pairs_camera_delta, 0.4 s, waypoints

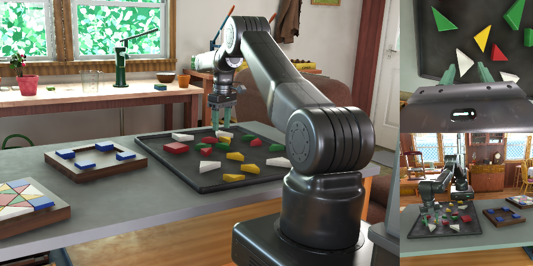R 77 -25 1492, -3 97 26, -66 18 -73, 53. Base. Camera 1278, 2 -96 -26

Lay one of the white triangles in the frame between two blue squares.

position x=-1 y=+17 z=+5 | base forward=-1 left=+0 turn_left=+0.0
